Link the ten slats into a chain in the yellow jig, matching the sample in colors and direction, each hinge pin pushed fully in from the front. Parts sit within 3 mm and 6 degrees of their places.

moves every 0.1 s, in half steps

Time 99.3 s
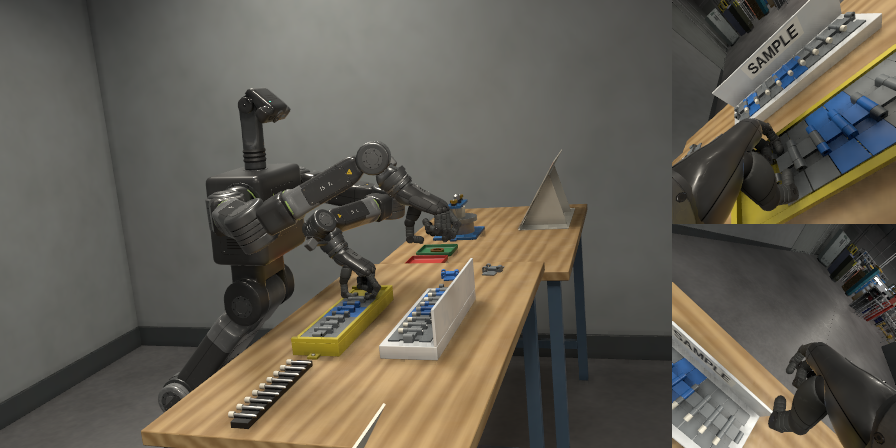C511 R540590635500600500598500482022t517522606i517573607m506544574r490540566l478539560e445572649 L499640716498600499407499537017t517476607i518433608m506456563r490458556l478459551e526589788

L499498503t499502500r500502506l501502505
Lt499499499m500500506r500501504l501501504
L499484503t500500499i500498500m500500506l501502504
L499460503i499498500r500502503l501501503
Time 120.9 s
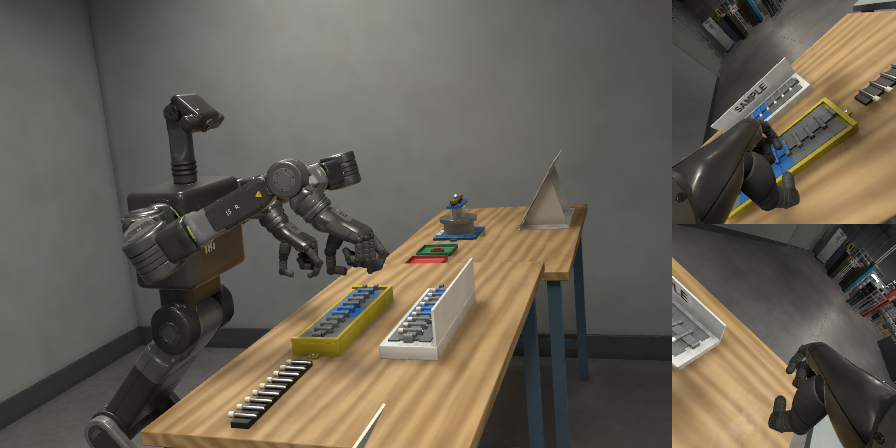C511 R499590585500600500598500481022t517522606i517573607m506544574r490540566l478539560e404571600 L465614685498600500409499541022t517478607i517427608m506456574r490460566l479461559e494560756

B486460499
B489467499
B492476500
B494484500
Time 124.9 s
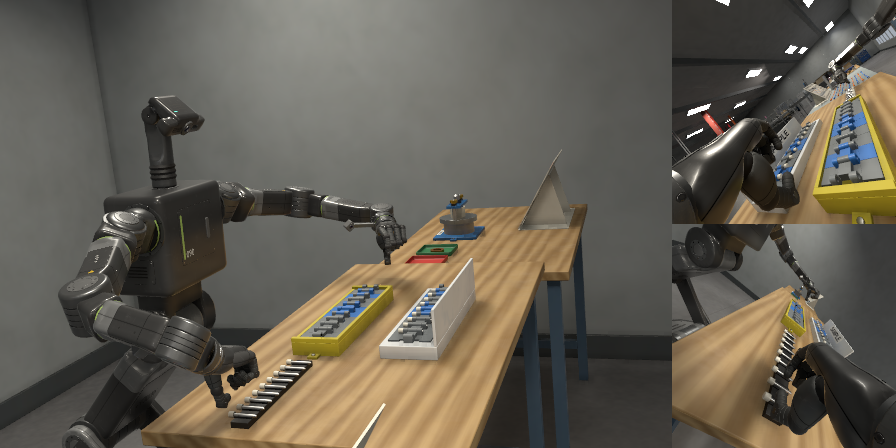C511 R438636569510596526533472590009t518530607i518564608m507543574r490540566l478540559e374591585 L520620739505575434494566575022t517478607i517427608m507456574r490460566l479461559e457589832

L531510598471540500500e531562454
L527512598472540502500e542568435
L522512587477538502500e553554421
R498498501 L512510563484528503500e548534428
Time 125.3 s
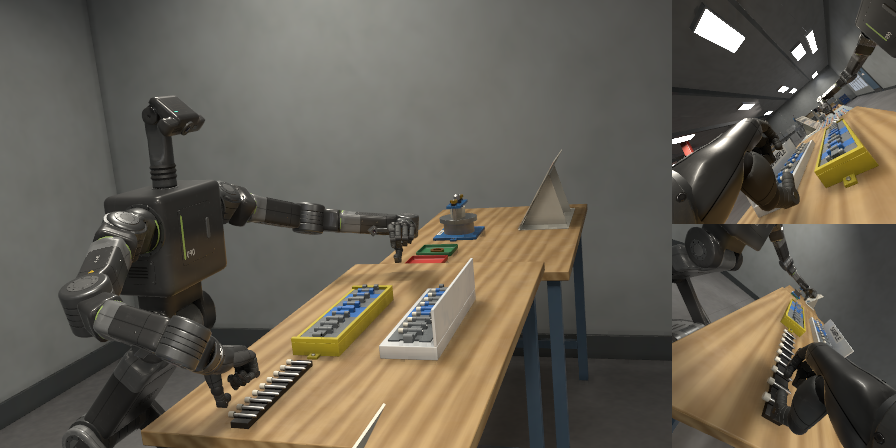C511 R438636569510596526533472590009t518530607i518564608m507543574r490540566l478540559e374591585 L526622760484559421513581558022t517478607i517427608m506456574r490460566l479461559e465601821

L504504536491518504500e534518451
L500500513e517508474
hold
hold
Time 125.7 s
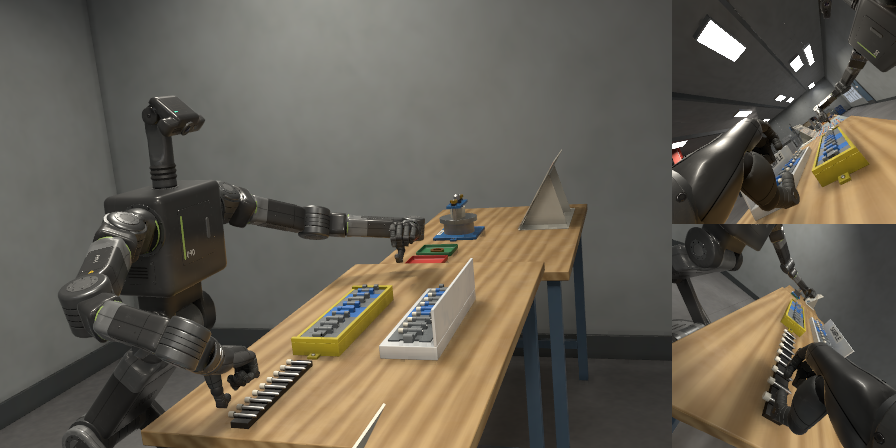C511 R438636569510596526533472590009t518530607i518564608m507543574r490540566l478540559e374591585 L526622763479557420515582555022t517478607i517427608m506456574r490460566l479461559e469604815

hold
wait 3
R497498499
hold
R500498500 L500498500
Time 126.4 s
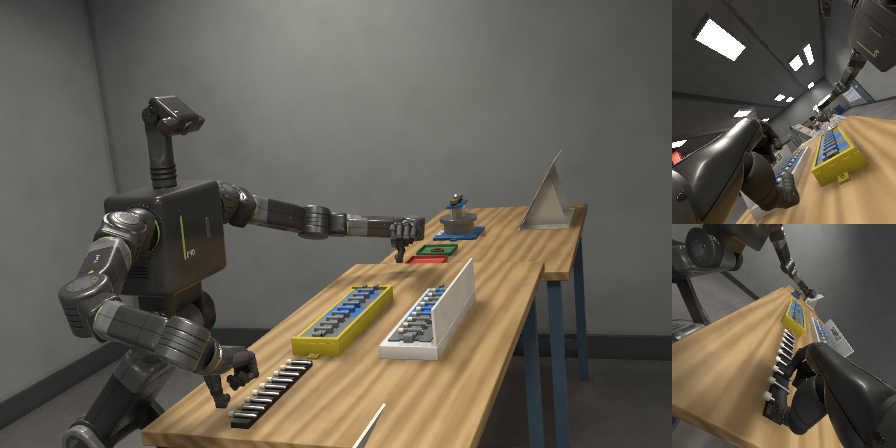C511 R438636569510596526533472590009t518530607i518564608m507543574r490540566l478540559e374591585 L526622763479557421515582555022t517478607i517427608m507456574r490460566l479461559e469604815

hold
hold
hold
Re497492499
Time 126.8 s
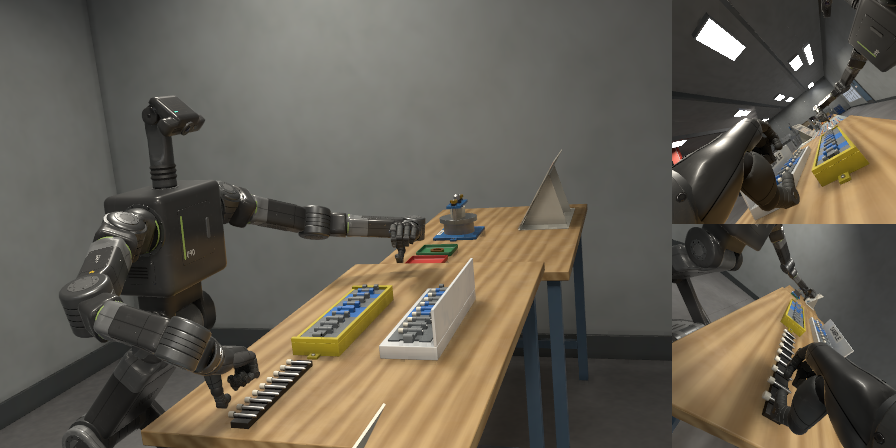C511 R438636569510596526533472590009t518530607i518564608m507543574r490540566l478540559e374591585 L526622763479557421515582555022t517478607i517427608m507456574r490460566l479461559e469604814

Re496482497
hold
Re499480498 L498498501
Re501476497
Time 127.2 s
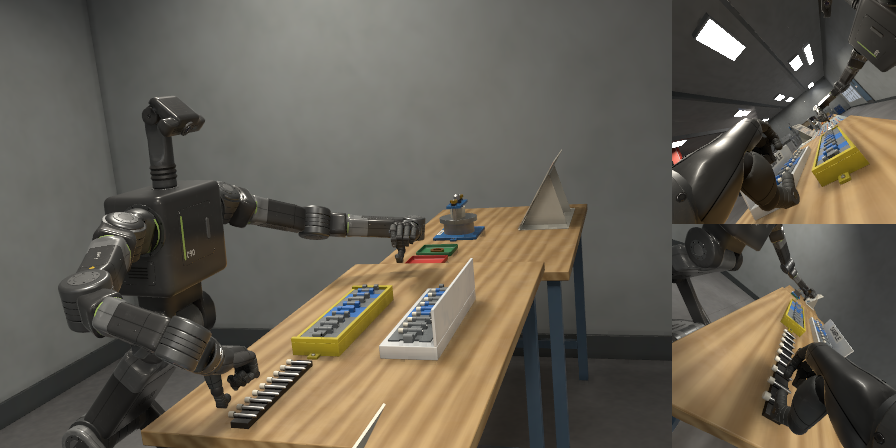C511 R438636569510596526533472590009t518530607i518564608m507543574r490540566l478540559e374588584 L526622763479557421515582555022t517478607i517427608m507456574r490460566l479461559e469604815

Re501474497
Re503478496
R498498501
Re502478499
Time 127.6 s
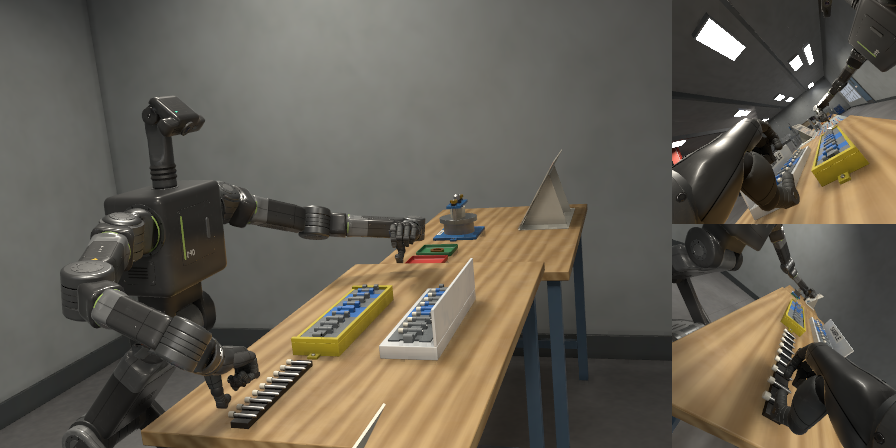C511 R438636569510596526533472590009t518530607i518564608m507543574r490540566l478540559e375583584 L526623763479557421515582555022t517478607i517427608m507456574r490460566l479461559e469604815

hold
Re503478501
hold
hold
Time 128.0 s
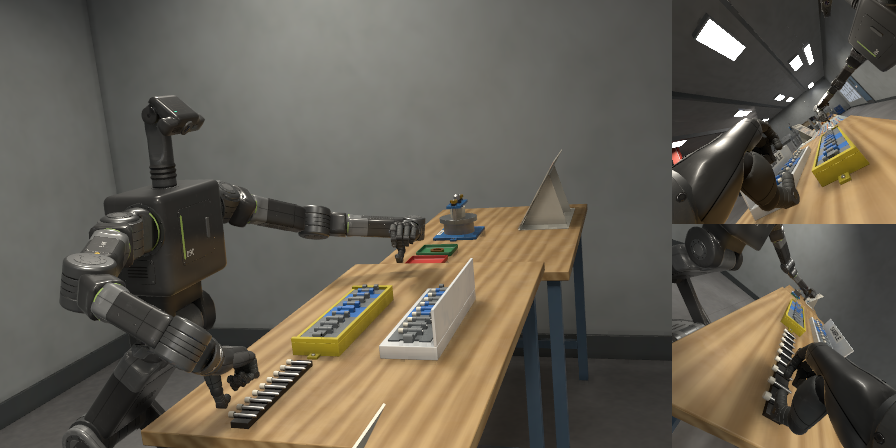C511 R438636569510596526533472590009t518530607i518564608m507543574r490540566l478540559e375579584 L526622763479557421515582555022t517478607i517427608m507456574r490460566l479461559e469604814

hold
hold
hold
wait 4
R494518501
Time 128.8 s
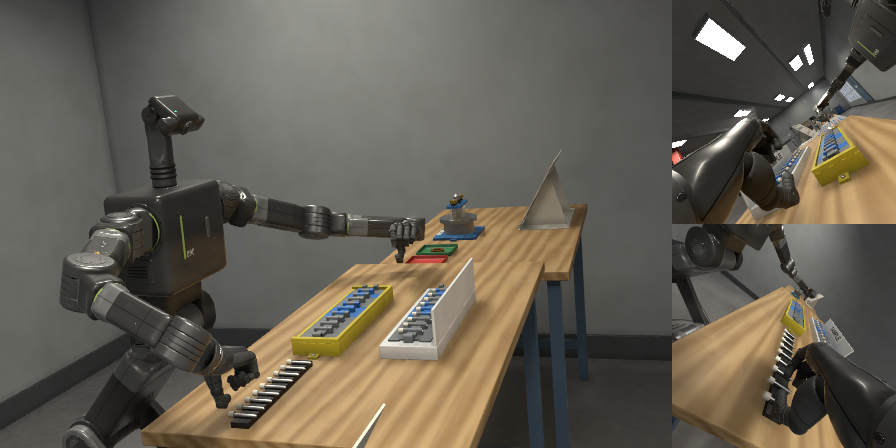C511 R438636569510596526533472590009t518530607i518564608m507543574r490540566l478540559e375580584 L526623763479557421515582555022t517478607i517427608m506456574r490460566l479461559e469604814

R489536501
R490546503
R495540504
R500526504
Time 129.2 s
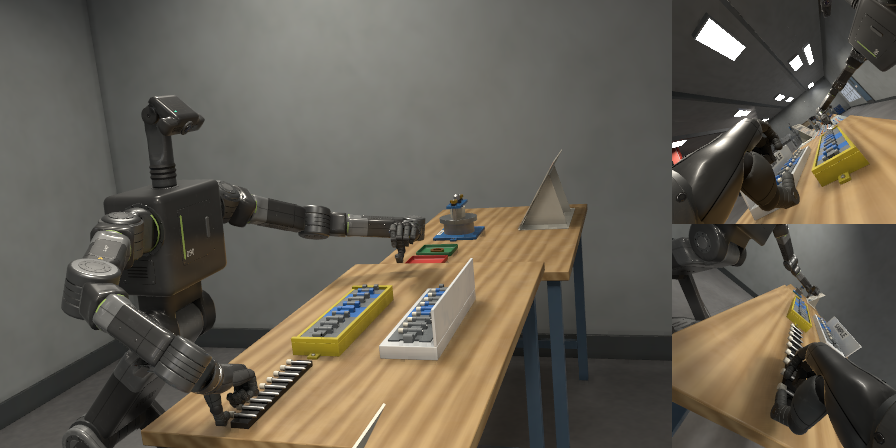C511 R437645569510596526533472590009t518530607i518564608m507543574r490540566l478540559e376583584 L526623763479557421515582555022t517478607i517427608m507456574r490460566l479461559e469604814

R499512503
R498504501
R498500501498500501500t499503500i500497500
Rt499505500i500495500
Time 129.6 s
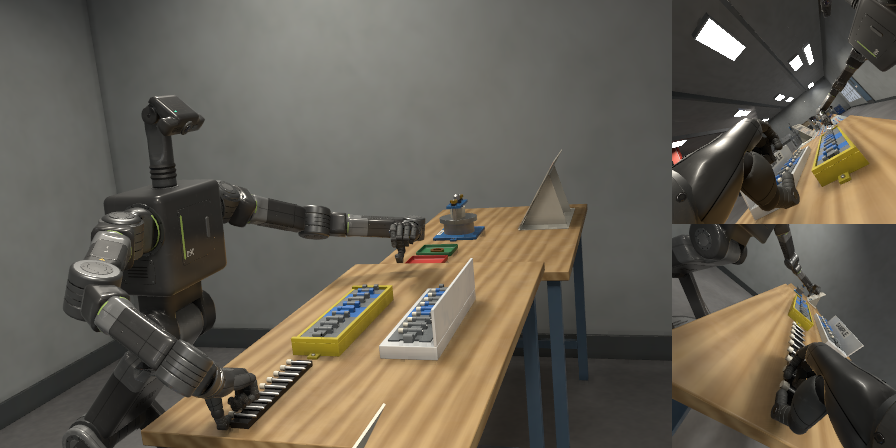C511 R437646569509596526533473590008t518530607i518563608m507543574r490540566l478540559e377584584 L526623763479557421515582555022t517478607i517427608m507456574r490460566l479461559e469604814

R498498501502500499500i501495500
R498498501502500499500t500503500i501495500
R499498503498500501500i501495500
Rt500498499i500499499
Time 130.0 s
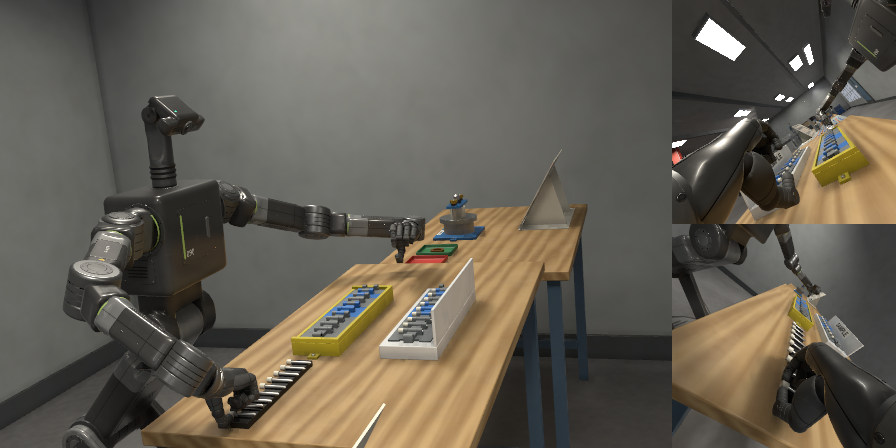C511 R437646569509596525533473590002t518534607i519557609m507543574r490540566l478540559e376584584 L526623763479557421515582555022t517478607i517427608m507456574r490460566l479461559e469604814

Rt500501498i500498498m500500499r500500499l501500499
Rt500503498i500498498m500500497r500500497l501500497
Ri500497499
Rm500500497r500500497
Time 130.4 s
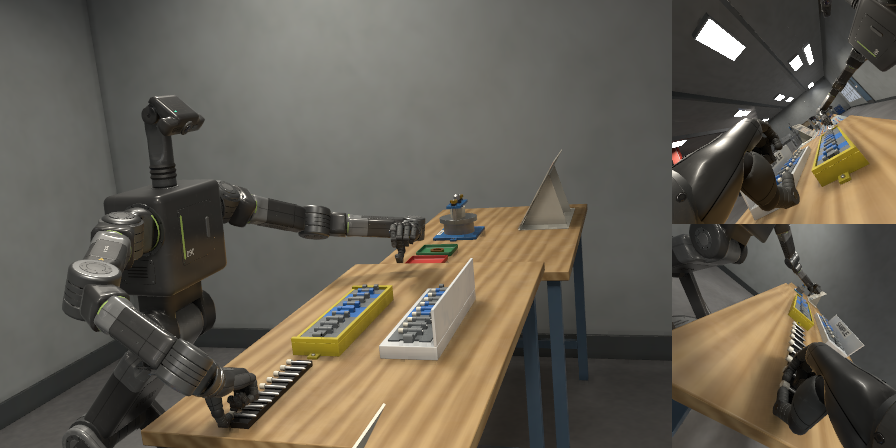C511 R437646569509596525534473590001t517534606i519557608m507544571r490540563l479540557e376584584 L526623763479557421515582555022t517478607i517427608m507456574r490460566l479461559e469604814

Rt500501500i500498500m500500497r500500497l500500498
Rm500500497r500501498
R498484501l500501499 L494498492
R498458501 L487498477e489514510
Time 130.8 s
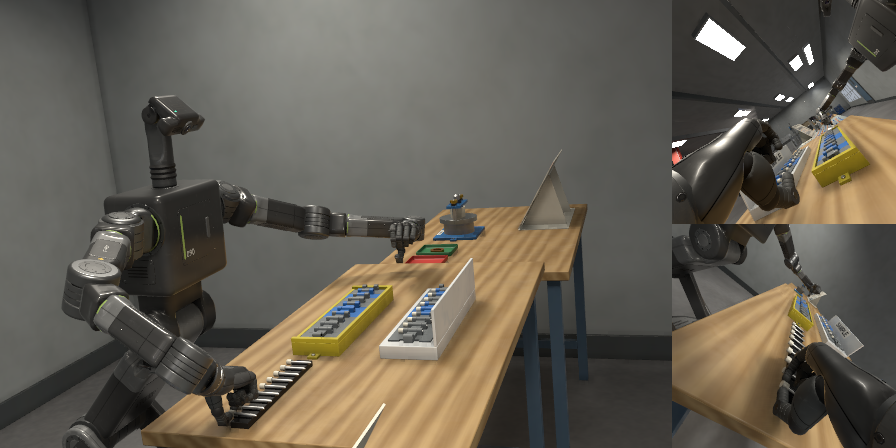C511 R437645569509596525534473590002t517534606i518557608m507544568r490541561l479540555e376583584 L526622761479557421515582555022t517478607i517427608m507456574r490460566l479461559e469604815

R504442522 L483498464500502500500e485524505
R514442562 L481498460e486526502
R523458600497500499500 L484496468e488522499
R530478623497500499500t500503499i500497499 L490498485e492516497
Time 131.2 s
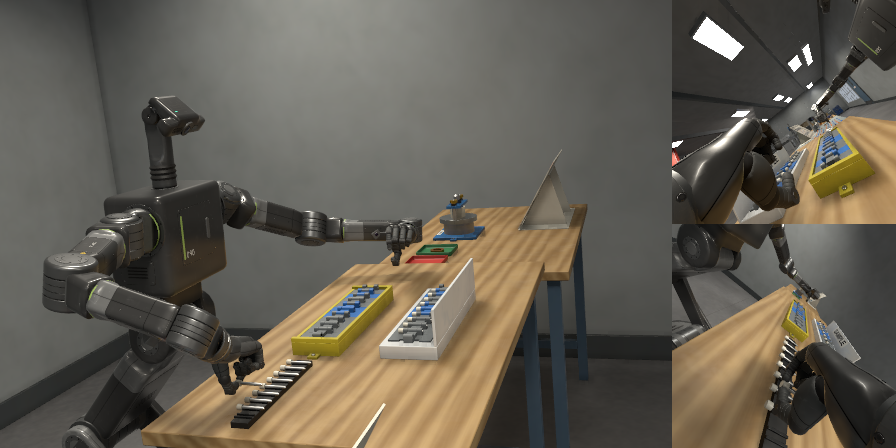C511 R440635583509597524533474591001t517534606i518557608m507544568r490541561l479541555e367579583 L522622754478557421515582555022t517478607i517427608m507456574r490460566l479461559e466608815

R532492633498500501500i501496498 L497498495
R536496636498500501500m500500499r500501499l500500499
R535498634t501504498m500501498r500501498e502492499
R534498637497500499500t501505498i501495498l500500498 L498498501
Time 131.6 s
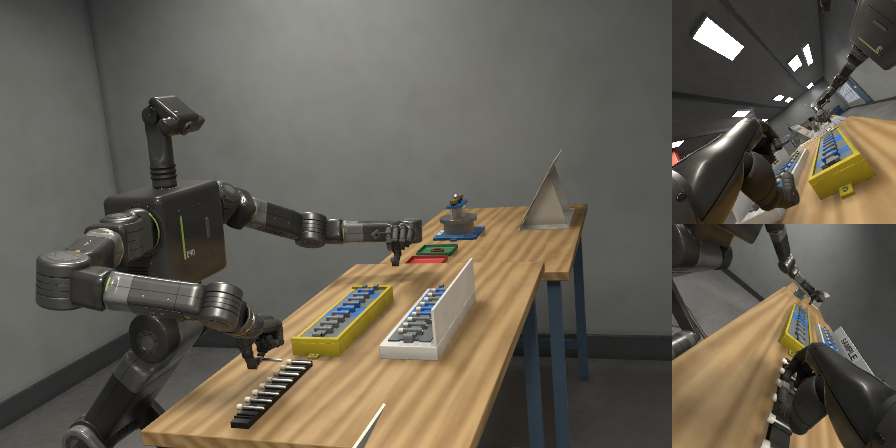C511 R447635610508597522533477591001t517534606i519556608m507544567r490542559l478541554e364577583 L522622754478557421515582555022t517478607i517427608m507456574r490460566l479461559e466609815

R533498635m500500497r499501498l500501498
R532498633498502501500m500500497r499501498l500501498
R535500634498502501500r500501498
R535498634498500501500r500501498l500500499e569494505
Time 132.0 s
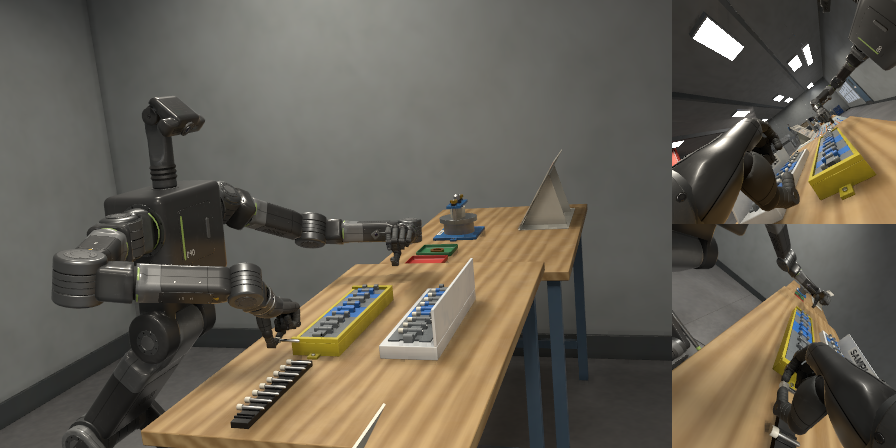C511 R455635637507598520534479592001t517534606i519556608m507544564r490543557l478542552e372577583 L522622754478557421515582555022t517478607i517427608m506456574r490460566l479461559e466610815

R535498634497500499500e582486510
R535498634497500499500
R534500637497500499500
R533498635498500501500e609482534
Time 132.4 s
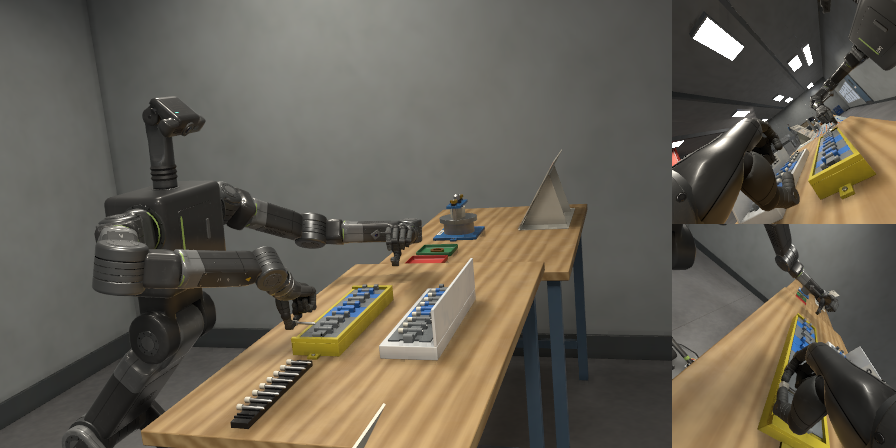C511 R461635660507598518534481592001t517534606i519556608m507544563r490543556l478541551e390575586 L522622754478557421515582555022t517478607i517427608m506456574r490460566l479461559e466610815

R532498633498500501500e615472547
R535498634e620464560
R532500633497502499500
R534500632497502499500
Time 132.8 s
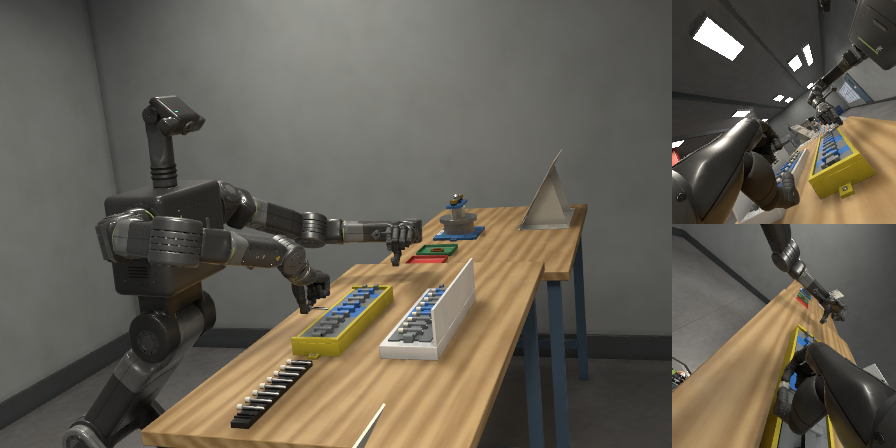C511 R469635690506599516534483592001t517534606i519556608m507544563r490543556l478541551e414568598 L523623754478557421515582555022t517478607i517427608m507456574r490460566l479461559e466609815

R534498632497500499500e609456603
R532498633497500499500e603454619
R534498632497500499500e589460626 Le500500500
R535498634497500499500
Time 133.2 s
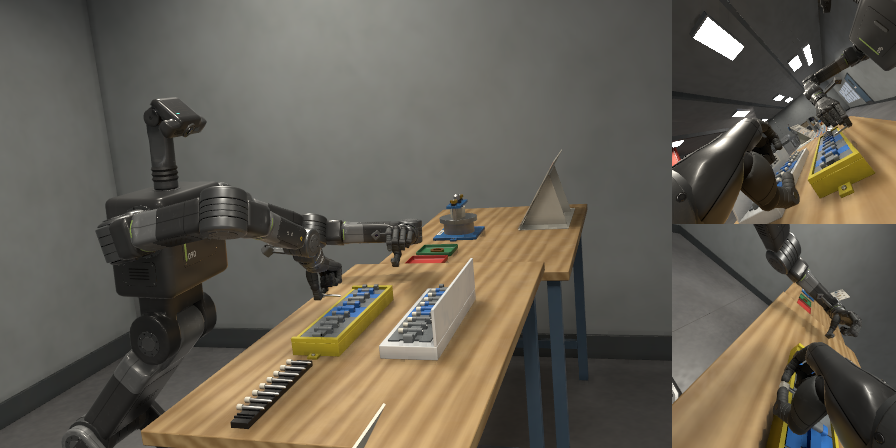C511 R476635717505599513534486593001t517534606i519556608m507544563r490543556l478541551e435560620 L523622754478557421515582555022t517478607i517427608m507456574r490460566l479461559e466610816

R535494634497500499500
R532502631
R528506615497502499500e541544600
R523520585e528568569
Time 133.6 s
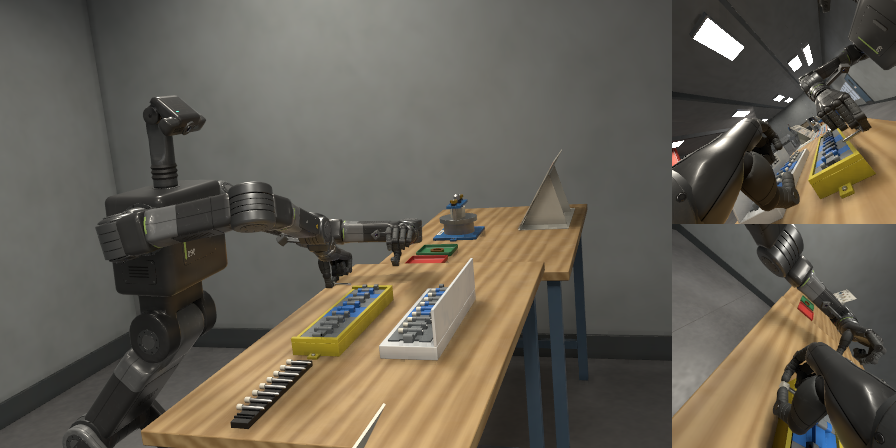C511 R482636742504599511534488593001t517534606i519556608m507544563r490543556l478541551e446562643 L523622754478557421515582555022t517478607i517427608m506456574r490460566l479461559e465609815

R516524548e516566539
R510518515e507548514
R503508501t501504498m500501499
R499502498t501502499i500497498m500500501r500499501l501500501
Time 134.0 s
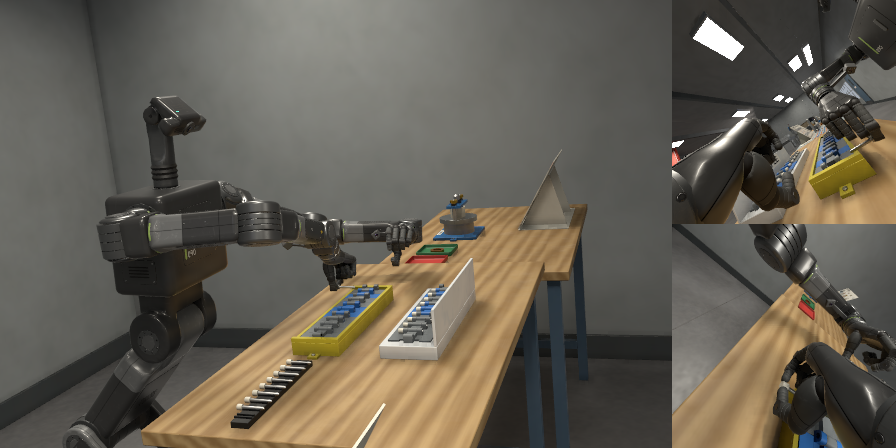C511 R484639746505599511535488593001t518534606i519556608m507545563r490543556l478541551e448572647 L523622754478557421515582555022t517478607i517427608m507456574r490460566l479461559e465609815

Rm500500502r500499502l501499502
Rm500499504r500499503
Rl500499502
hold
hold
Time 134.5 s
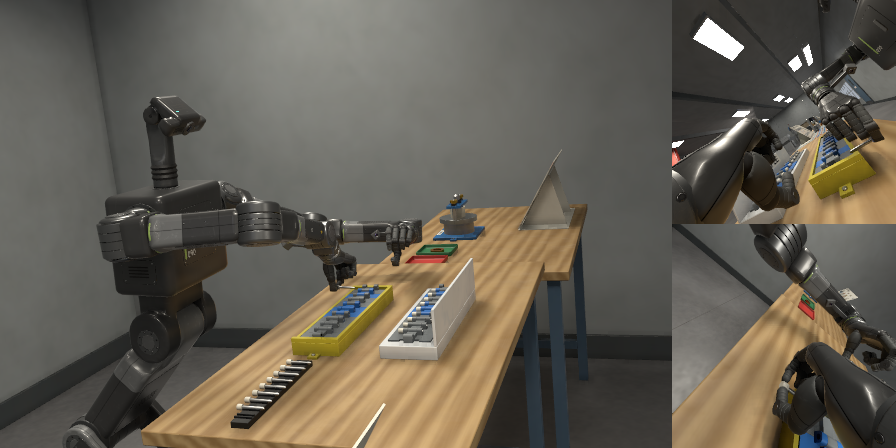C511 R485640746505599511535488593001t518534607i519556608m507544567r490542559l478540554e448572648 L523622754478557421515582555022t517478607i517427608m507456574r490460566l479461559e465609815

R498496496 L496496497
L496496495
hold
R496498497
hold
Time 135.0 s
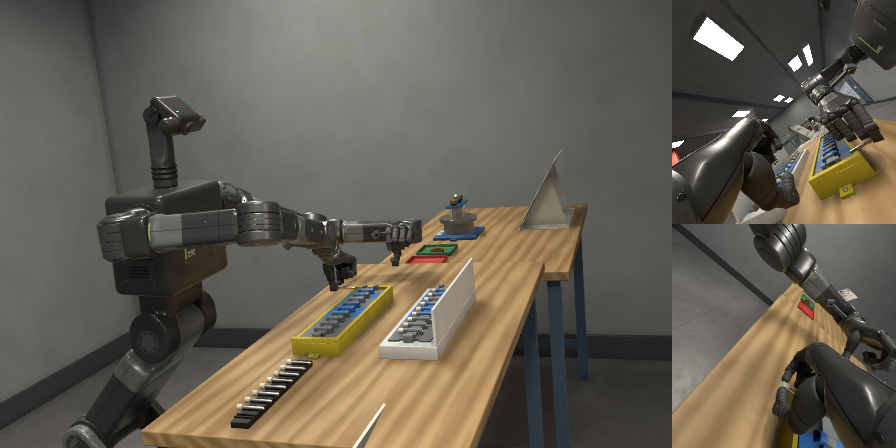C511 R485639746505599511535488593001t518534607i519556608m507544567r490542559l478540554e448572647 L522622754478557421515582555022t517478607i517427608m507456574r490460566l479461559e465610815

hold
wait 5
R496498482e497516484
R494498465e491528462
R495500456501500502500e489524459
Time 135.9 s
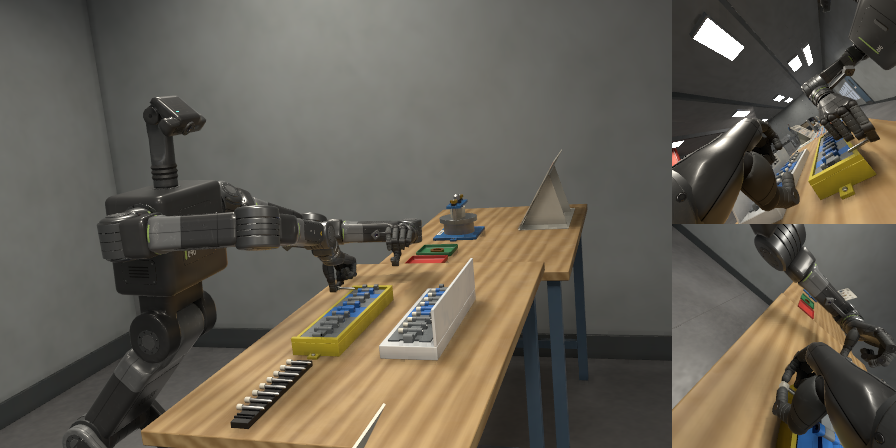C511 R484639742505599511535488593001t518534607i519556608m507544567r490542559l478540554e447575643 L522622754478557421515582555022t517478607i517427608m507456574r490460566l479461559e465610815

R494498461
R494498474
R496498487500498500500
hold
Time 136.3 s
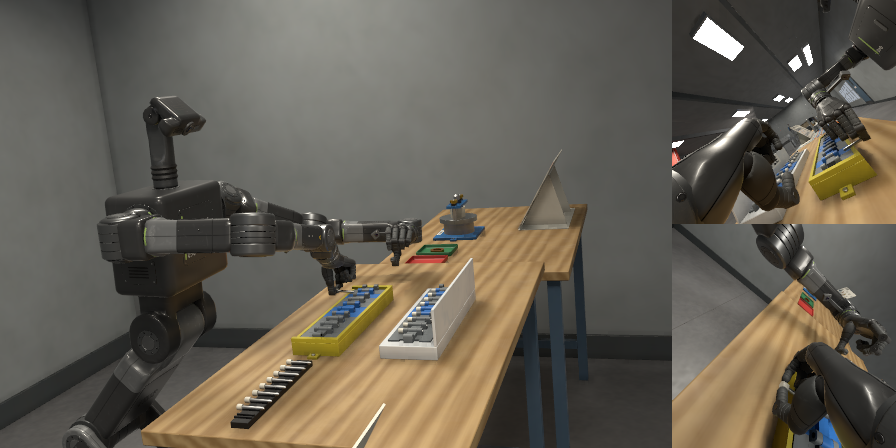C511 R484640737504599512535488593001t518534607i519556608m507544567r490542559l478540554e445576638 L522622753478557421515582555022t517478607i517427608m507456574r490460566l479461559e465610815

hold
hold
hold
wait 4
R501498497497498495500
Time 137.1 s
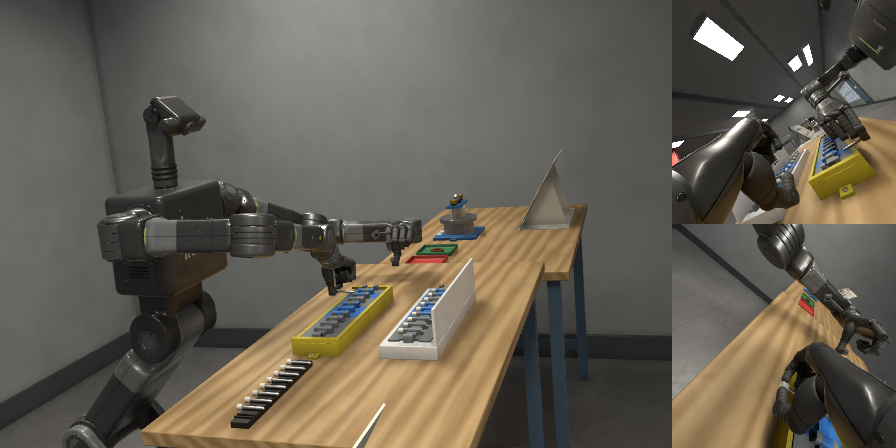C511 R484640737504599511534488593001t518534607i519556608m507544567r490542559l478540554e445576638 L522622754478557421515582555022t517478607i517427608m507456574r490460566l479461559e465610815

R505498496497496493500
R508498494
R514498493500498496500t499502499m500500501r500499501l501500501
R518498491501500497500
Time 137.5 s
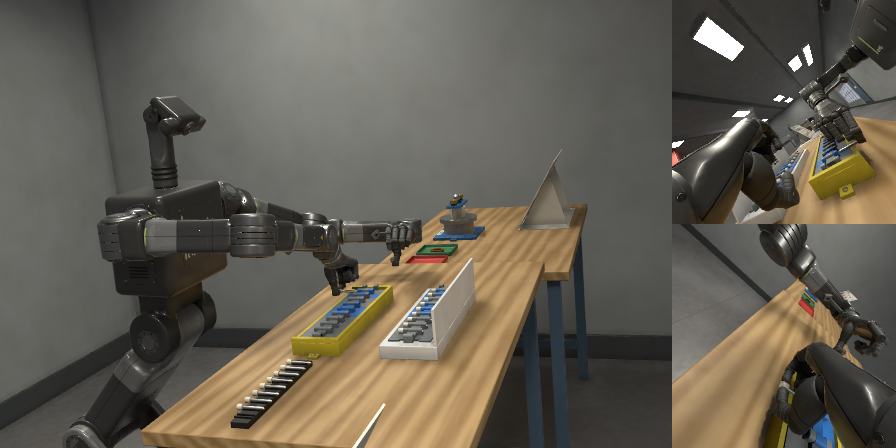C511 R487640736508599510532488594001t518534607i519556608m507544567r490541560l479540555e445576638 L522622754478557421515582555022t517478607i517427608m506456574r490460566l479461559e465610815

R522496490
R525496488
R530498488
R528498489
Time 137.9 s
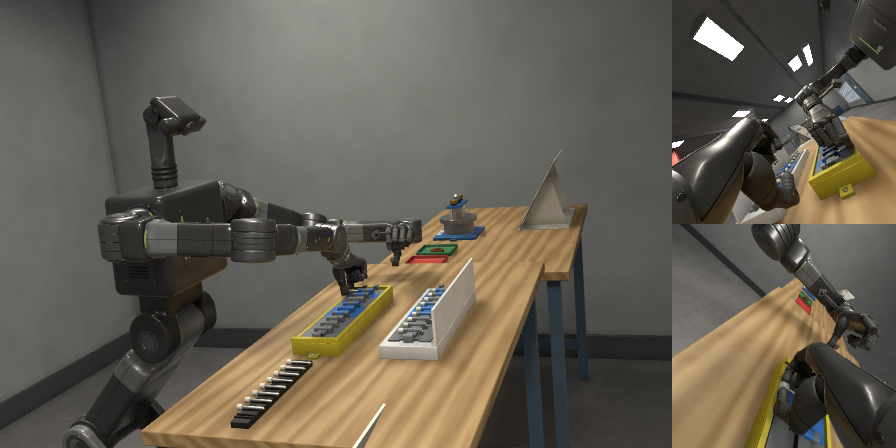C511 R492640733508599510532488594001t517534607i519556608m507544568r490541560l479540555e445579638 L522622754478557421515582555022t517478607i517427608m507456574r490460566l479461559e465610815

R520498491i501498498
R512498492t500501500i500499500
R506498495t500499500i500501500
R499496498t500498500
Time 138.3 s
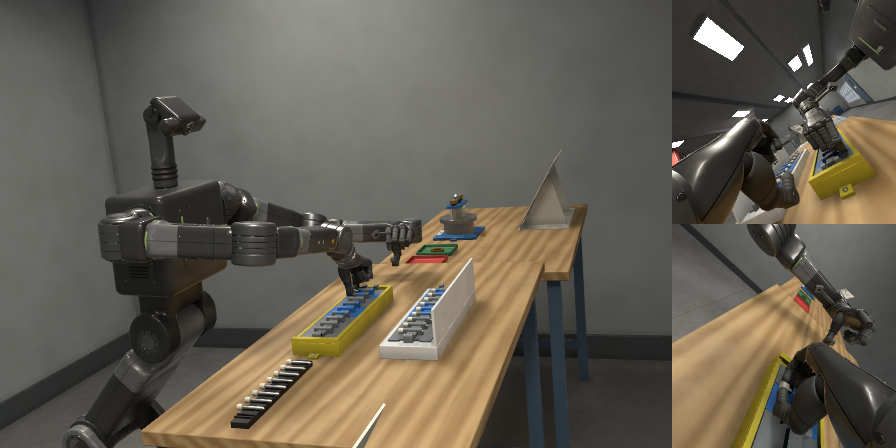C511 R495640732508599510532488594003t517533607i518557608m507544568r490541560l479540555e445581639 L522622754478557421515582555022t517478607i517427608m507456574r490460566l479461559e465610816

R494496501t500498500i500502500e503490505
R484498503498502505500t500497500i499502500
R477498502494506510500t500496500i499506500m500500501r500500501l500500501
R473500491490504511500t500498500m500500503r500500502l500500502
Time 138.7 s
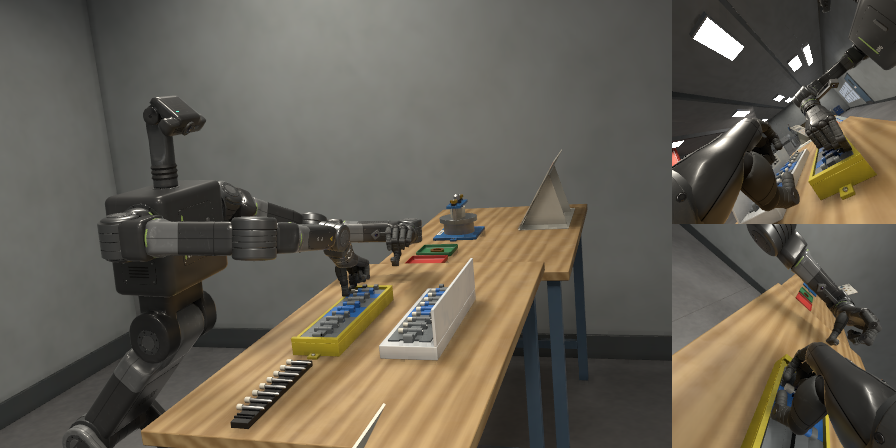C511 R493640733505600509534490594007t517530607i518560608m507544568r490541561l479540555e446578639 L522622754478557421515582555022t517478607i517427608m507456574r490460566l479461559e465610815

R481500478490502507500m500500505
R499500474493500503500t500501500r500500502l500500502
R515498480m499500503r500500502l500500502
R515498489r500500502
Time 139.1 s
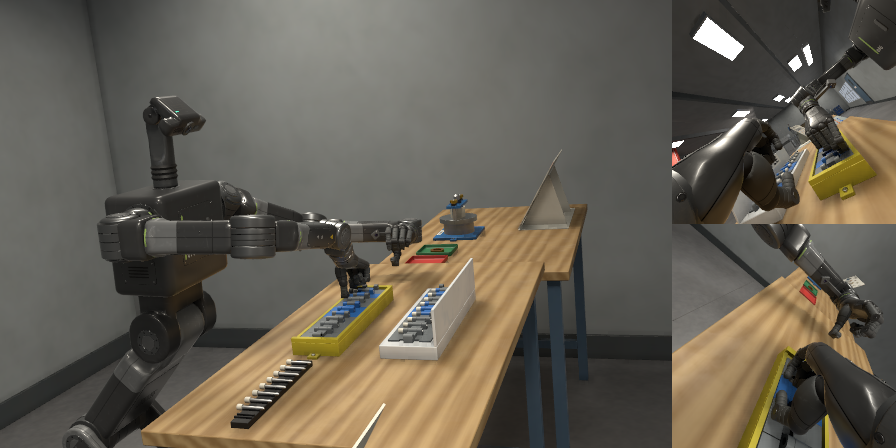C511 R493640728501600503535496594009t517529607i518564608m506544573r490541564l478540558e445577638 L522622754478557421515582555022t517478607i517427608m507456574r490460566l479461559e465610815

Rr500500502
Rm500500501l500499501
Rr500499501
Ri500500499r500499501
R497484499l501500500
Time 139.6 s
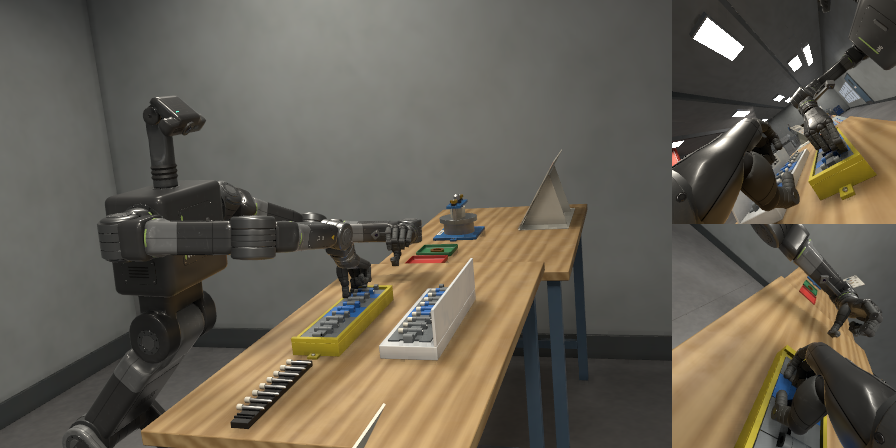C511 R493640728501600503534496594009t517530607i518564608m506543574r490540566l478539559e445577638 L522622754478557421515582555022t517478607i517427608m506456574r490460566l479461559e465610815

R493458499
R483448473e487462468
R467462427504500498500
R458480385505500497500
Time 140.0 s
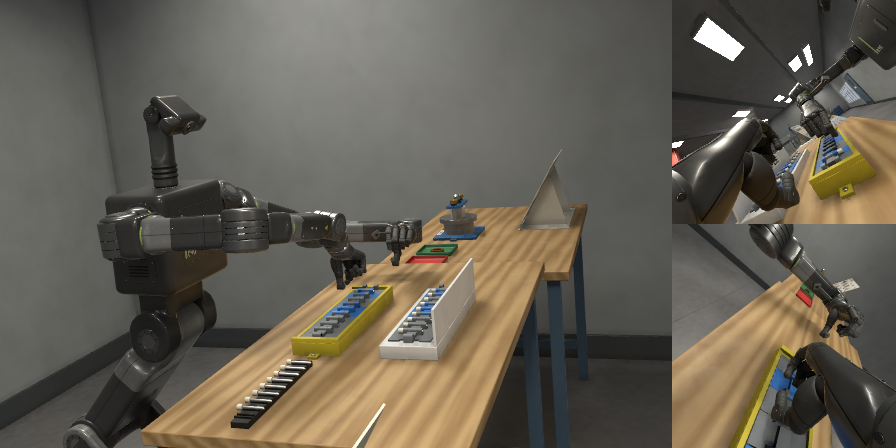C511 R489632719502600505535495594009t517530607i518564607m506543574r490540566l479539559e442572631 L522622754478557421515582555022t517478607i517427608m507456574r490460566l479461559e465609815

R452494368506500499500e433508383
R453498365506500499500e422512389
R452500368506500499500e413516397
R453500369504500500500e403520404
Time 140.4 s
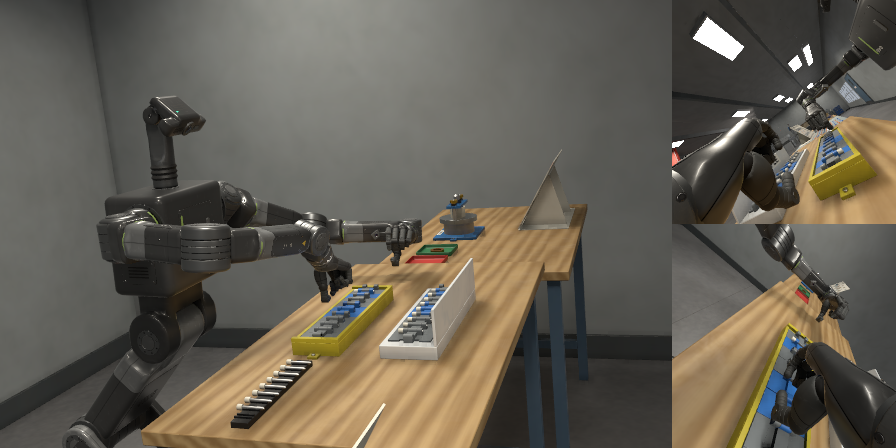C511 R480632692504600509535490593009t517530607i518564607m506543574r490540566l479539559e426574607 L522622753478557421515582555022t517478607i517427608m506456574r490460566l479461559e465610815

R452500368504500500500e398524416
R453500365506500499500e390522424
R451502366506498499500e389520435
R453500365506498499500e391518448
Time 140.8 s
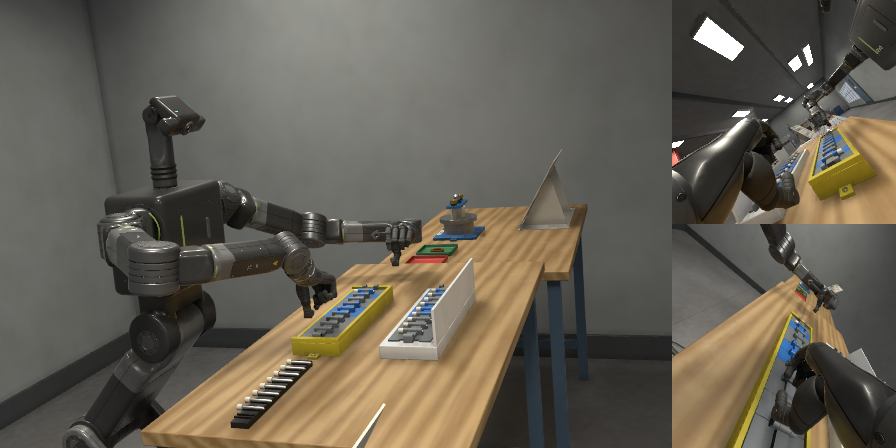C511 R471632666505599513535486593009t517530607i518564607m506543574r490540566l479539559e404578592 L522622754478557421515582555022t517478607i517427608m507456574r490460566l479461559e465610815

R453500365504500500500e392516459
R454500367504500498500e399508469
R454500367505500497500e407504478
R454500367506500499500e420502485
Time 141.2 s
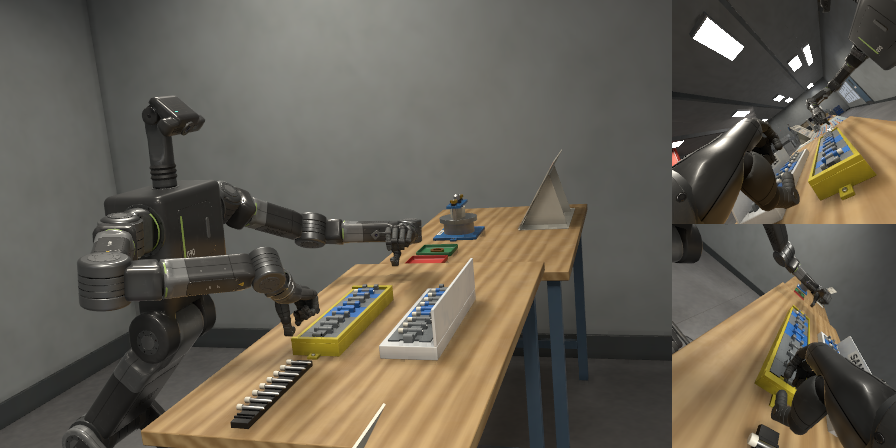C511 R463632643507598516534483592009t517530607i518564607m506543574r490540566l479539559e383580585 L522622753478557421515582555022t517478607i517427608m507456574r490460566l479461559e465610815

R453498365506500499500
R454500367504498500500
R454500367504498498500
R455500369505500497500
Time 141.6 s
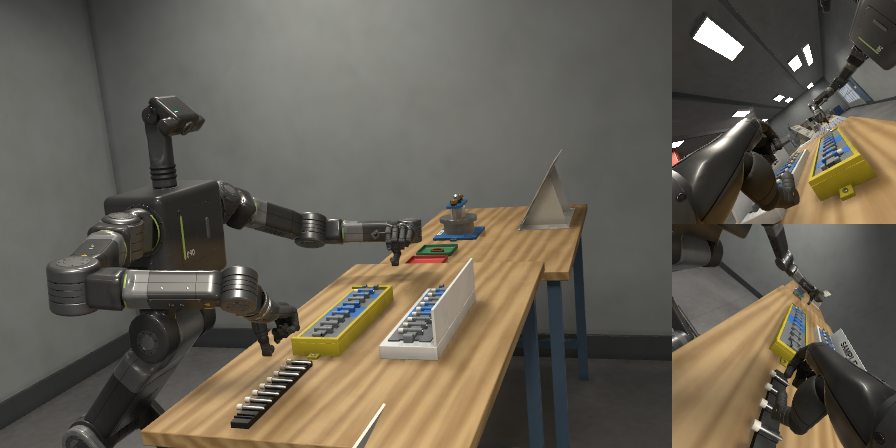C511 R452632612508598520534478592009t517530607i518564607m506543574r490540566l479539559e369580583 L522622753478557421515582555022t517478607i517427608m507456574r490460566l479461559e465610815

R454500367506500499500e478496500
R454500367504500500500e491494500
R457500368504500500500
R463506385504500500500
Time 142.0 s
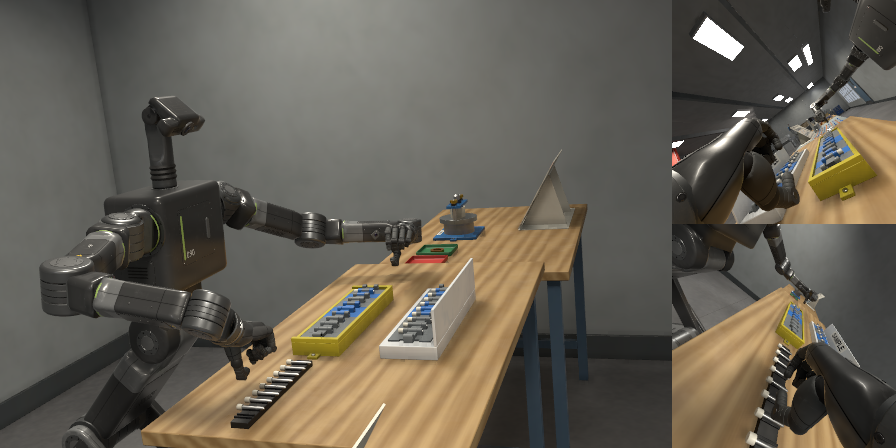C511 R443632586510596525534473590009t517530607i518564607m506543574r490540566l479539559e366580583 L522622753478557421515582555022t517478607i517427608m507456574r490460566l479461559e465610815

R471516412
R482522449500500500500
R491518477
R497510495
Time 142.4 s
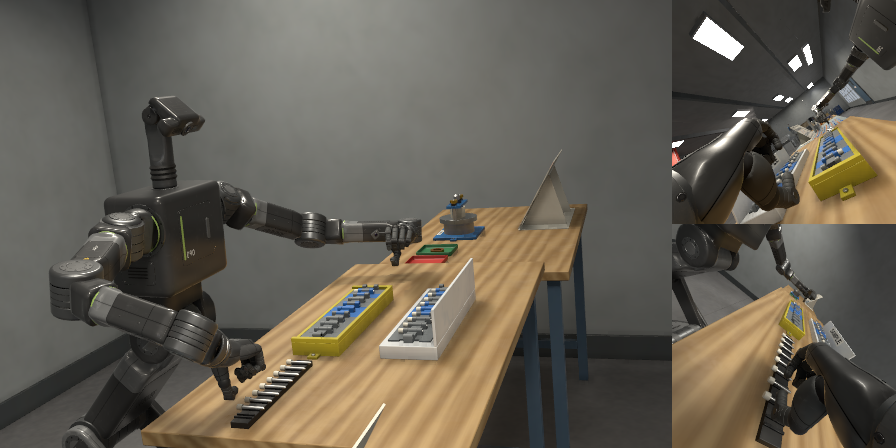C511 R440636576510596526534472590009t517530607i518564607m506543574r490540566l479539559e370582583 L522622753478557421515582555022t517478607i517427608m506456574r490460566l479461559e465610815

hold
hold
hold
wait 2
R500498504
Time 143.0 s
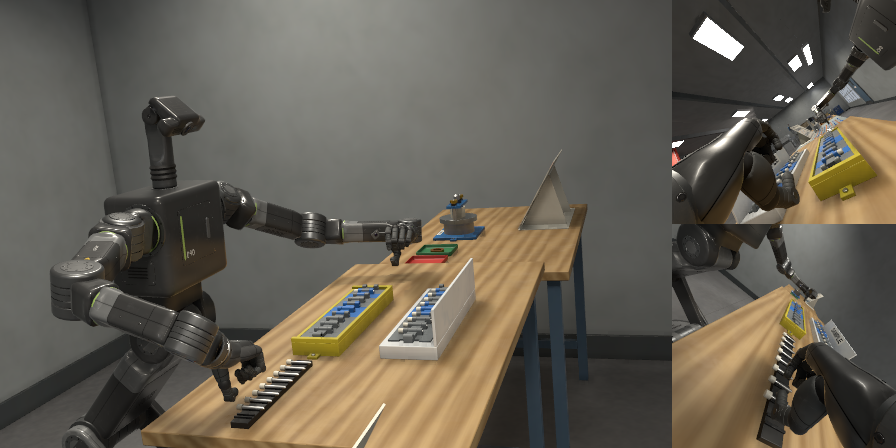C511 R440636576510596525534473590009t517530607i518564607m506543574r490540566l479539559e370582583 L522622753478557421515582555022t517478607i517427608m507456574r490460566l479461559e465610815

hold
R500498504
hold
hold
hold
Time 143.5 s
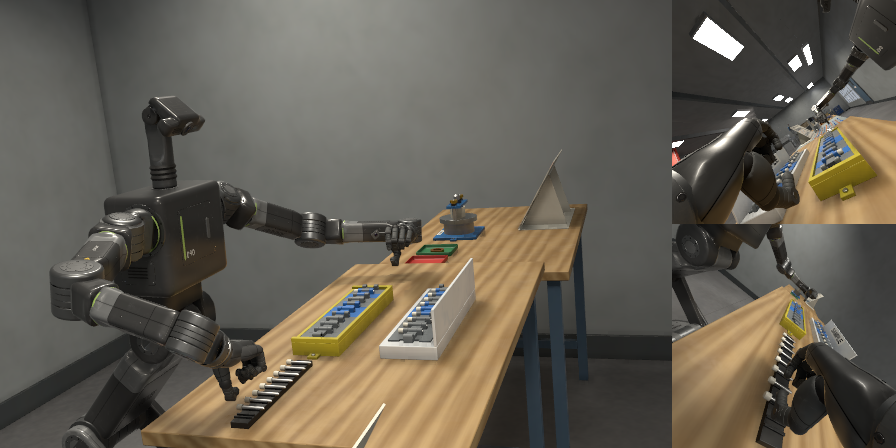C511 R440636577510596525534473590009t517530607i518564607m506543574r490540566l479539559e370582583 L522622753478557421515582555022t517478607i517427608m507456574r490460566l479461559e465610815

R496516500500498500500
R491536500
R494546501
R496542502
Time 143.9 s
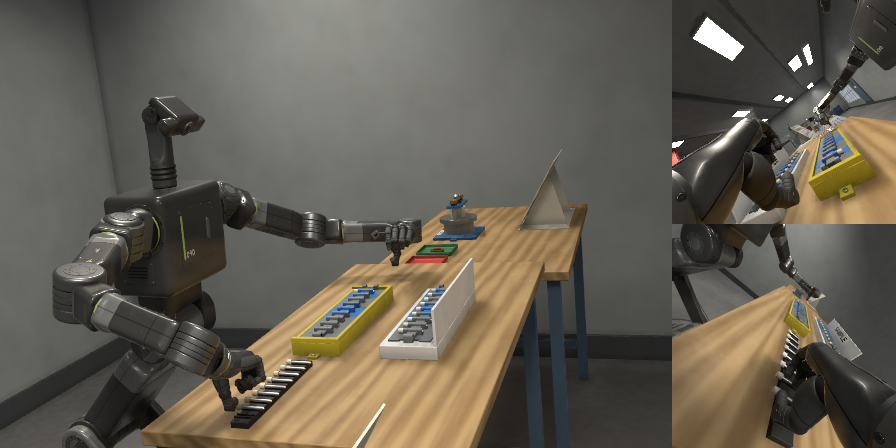C511 R439642576510596526533473590009t517530607i518564607m506543574r490540566l479539559e371585584 L522622753478557421515582555022t517478607i517427608m506456574r490460566l479461559e466610815

R499526503
R499514503500500500500
R501506502
Rt499503500i500498501
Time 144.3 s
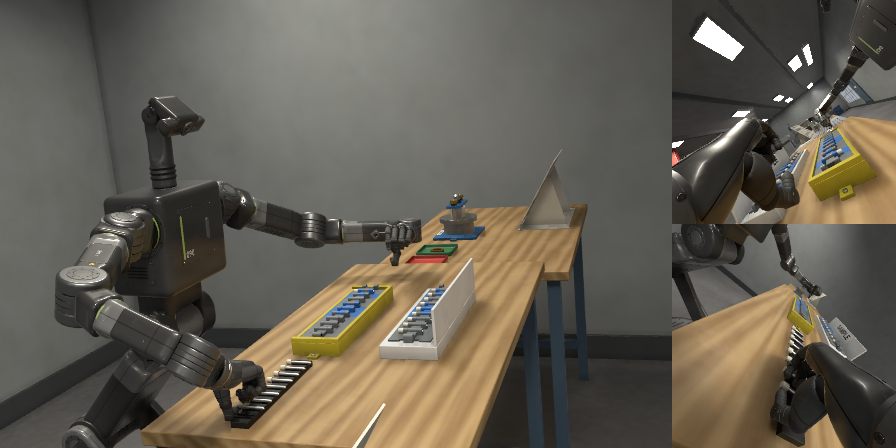C511 R439646577510596526533472590009t519530607i518564607m506543574r490540566l479539559e371586584 L522622753478557421515582555022t517478607i517427608m507456574r490460566l479461559e466610815

Rt499505500i500496501
Ri501495500
Ri501494500
Ri501494500
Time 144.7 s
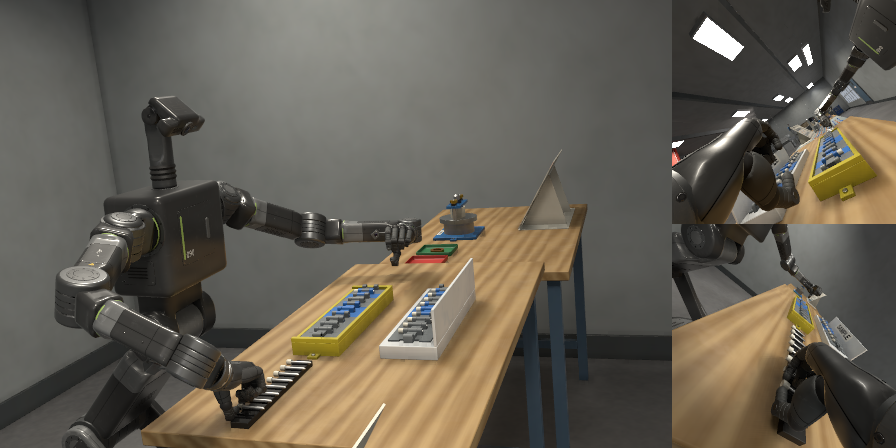C511 R439646577510596526533472590002t519534607i519559608m506543574r490540566l479539559e371586584 L522622753478557421515582555022t517478607i517427608m507456574r490460566l479461559e466610815

Ri500499500
Rt499500498i500499498m500500499
Rt499503497i500497497m500500497r500500497l500500498
hold
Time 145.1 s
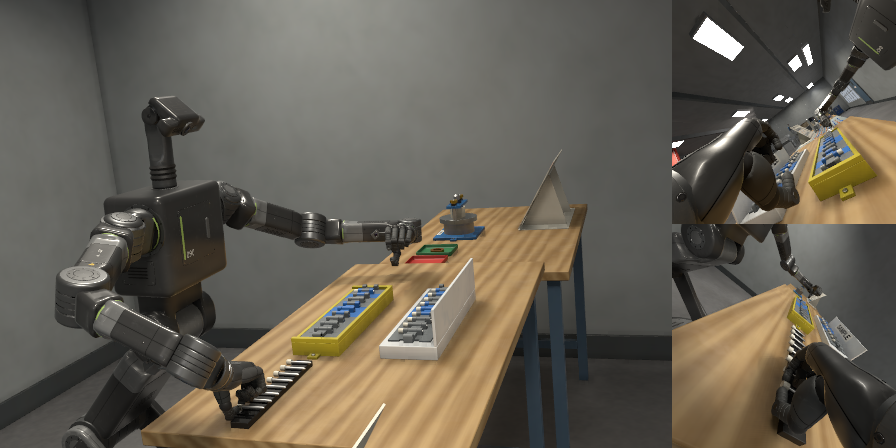C511 R439646577510596526533472590002t519533606i519558608m506544574r490540566l479539559e371586584 L522622753478557421515582555022t517478607i517427608m507456574r490460566l479461559e465610815

Rt499504498i500496498m500500497r500500497l501500497
R501482502m500500497r500500497 L497498493
R501456502t499504499i501496499m500500497r500500497l501501498 L490500478e492516497
R506440526498500501500m500500497r500500497l500500498 L485500465e489526492
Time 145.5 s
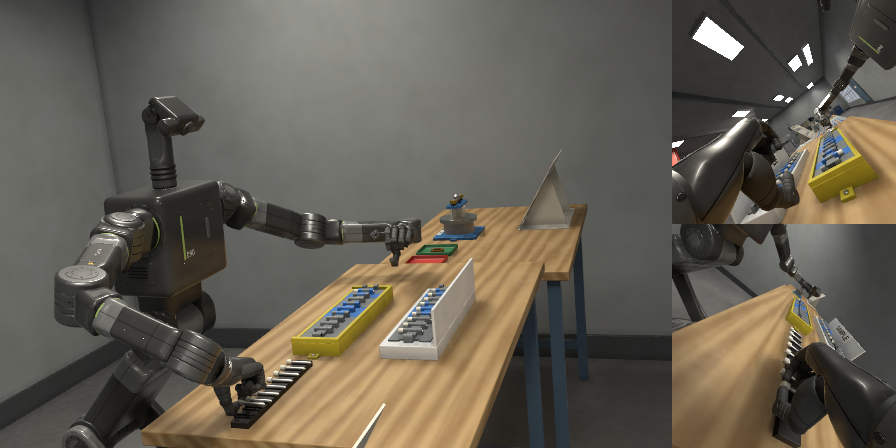C511 R439644577510596526533472590001t519534605i519557607m506544570r490540562l479539556e371585584 L522622752478557421515582555022t517478607i517427608m507456574r490460566l479461559e465611815

R514444566496500502500t500503499m500500497r500500497l500500498 L486500462e490530487
R524460606t500502500i500498499m500500497r500501498l500500498e463476498 L488498470e491522491
R529480626496500502500t500501500l500501499e475484499 L492498484e493512495
R530492637t500502499m500501500r499502500e491494500 L497498495
